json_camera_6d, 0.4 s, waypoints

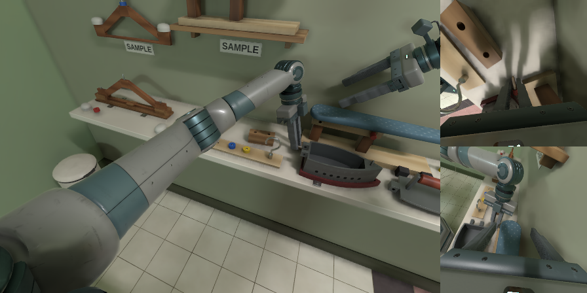R 382 -166 626, -58 24 78, 41 -74 54, 96. L 275 -9 748, 27 82 50, 63 -54 56, 17. Base. Camera 1322, 0 -76 -65
{"right": {"position": [0.382, -0.166, 0.626], "rotation": [-0.702, -0.632, -0.328, 0.414, -0.737, 0.535], "gripper": 0.096}, "left": {"position": [0.275, -0.009, 0.748], "rotation": [-0.728, -0.164, 0.666, 0.631, -0.542, 0.556], "gripper": 0.017}, "base": [0.000, 0.000, 0.000]}

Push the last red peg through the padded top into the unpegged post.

{"right": {"position": [0.381, -0.166, 0.626], "rotation": [-0.702, -0.632, -0.328, 0.413, -0.737, 0.535], "gripper": 0.096}, "left": {"position": [0.279, -0.004, 0.752], "rotation": [-0.736, -0.148, 0.661, 0.631, -0.504, 0.590], "gripper": 0.000}, "base": [0.000, 0.000, 0.000]}
